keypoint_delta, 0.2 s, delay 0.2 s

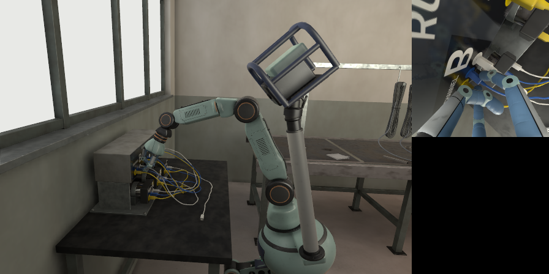R -272 429 1101, -46 88 -10, 89 45 -11, 24, tips 0 28 102, 13 -1 145, -18 5 144. Base. Camera 599, 1 24 97, 100 -3 0

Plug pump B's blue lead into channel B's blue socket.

R519509505466472501480496499t500500500i516517499m500500501 B500500500
